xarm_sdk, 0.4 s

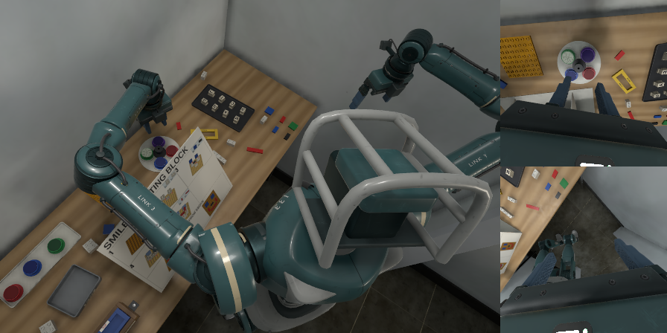R 335 -345 382, 0 0 -100, 0 -100 0, 110. L 563 242 165, 0 0 -100, 30 -95 0, 46. Base. Camera -20 289 1061, 35 -29 -89, -37 -92 15
right.set_servo_cartesian([334.8, -345.0, 381.7, -180.0, 0.0, 0.0])
right.set_gripper_position(850)
left.set_servo_cartesian([563.2, 241.7, 165.4, 179.9, 0.2, 17.6])
left.set_gripper_position(356)
base.move(0.0, 0.0, 0.0)

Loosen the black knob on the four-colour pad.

left.set_servo_cartesian([550.3, 249.4, 96.1, 179.9, 0.4, 21.2])
